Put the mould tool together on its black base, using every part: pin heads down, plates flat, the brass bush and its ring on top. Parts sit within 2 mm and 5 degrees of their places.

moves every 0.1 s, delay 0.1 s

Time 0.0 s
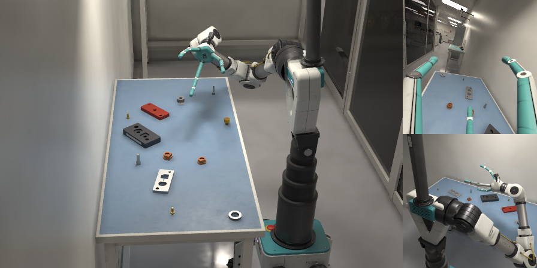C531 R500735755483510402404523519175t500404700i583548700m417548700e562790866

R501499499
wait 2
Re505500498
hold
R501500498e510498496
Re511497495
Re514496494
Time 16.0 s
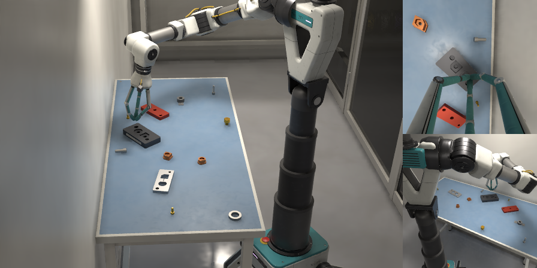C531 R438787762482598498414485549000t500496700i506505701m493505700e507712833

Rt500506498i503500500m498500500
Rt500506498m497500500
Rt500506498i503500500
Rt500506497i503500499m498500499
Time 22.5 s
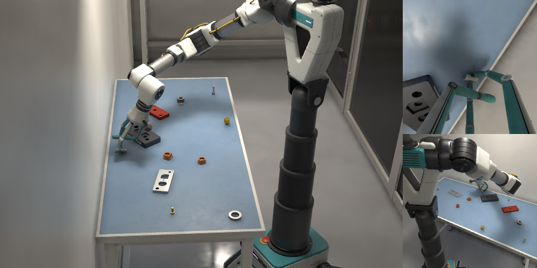C531 R427808736458591498409458496049t500553654i517510699m483510700e502725813

hold
R501499500
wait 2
Ri495497500m505497500
Rm509494499
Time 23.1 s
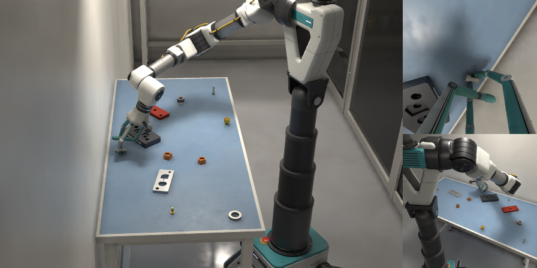C531 R427809736458591498409458496048t500553654i516509699m484510700e502725813

Rm510494499
Ri496498500m510493499
hold
Ri495498500m505495499
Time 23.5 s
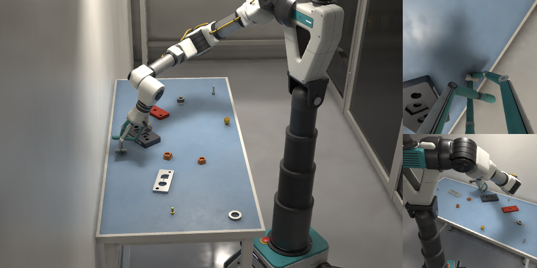C531 R427808736458591498410458496039t500553654i513506700m491506700e502725813

Ri494499499m503496498
Ri493499498m500497497
Ri492500497m497500498
Ri493500496m497502498
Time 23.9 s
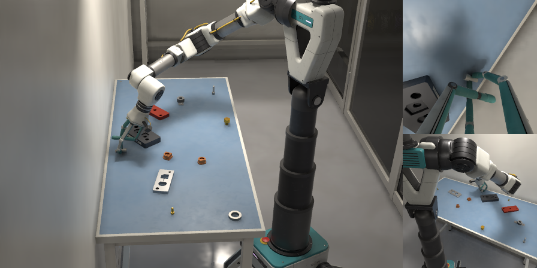C531 R427808735458591498409458496039t500553654i510507700m488504699e502725813

Rm498504499
Ri499500498m501504500
Ri503500501m505503502
Ri507500503m509501502
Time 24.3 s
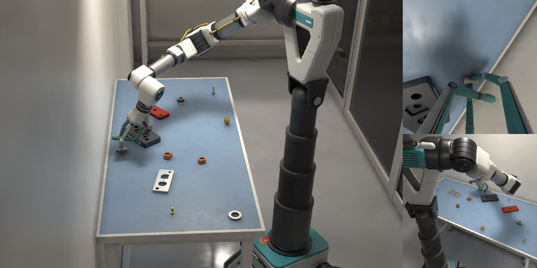C531 R427809736458591498409458496042t500553654i509507697m486510699e502725813

Ri507499504m508499502
Ri506498503m508494500
Ri503498503m505491498
Ri501499501m501490496
